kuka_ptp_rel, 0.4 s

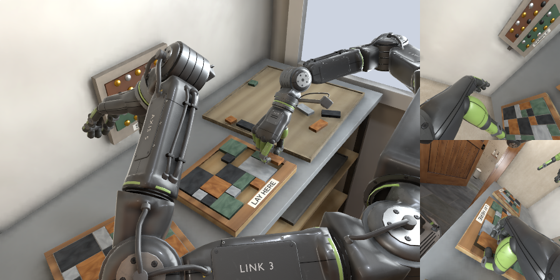R joints 74 55 -83 116 104 -50 -36, 382 -91 38, -1 13 -99, 5 99 13, 14, tips 17 27 107, 17 66 108, 7 45 63, -10 43 56, -22 42 51. L joints 95 49 -64 112 55 -104 44, 513 259 275, 14 30 -94, -99 0 -15, 96, tips 15 12 123, 21 -106 124, 4 -106 125, -13 -107 122, -28 -104 102. Torso joints 367. Base. Camera 45 570 701, 50 -60 -63, -80 -60 -5

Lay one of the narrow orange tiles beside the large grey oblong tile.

R: PTP_REL {A1 -0.52, A2 -0.12, A3 -0.54, A4 0.16, A5 -1.56, A6 0.35, A7 -0.32}
R: GRIP(0.0)
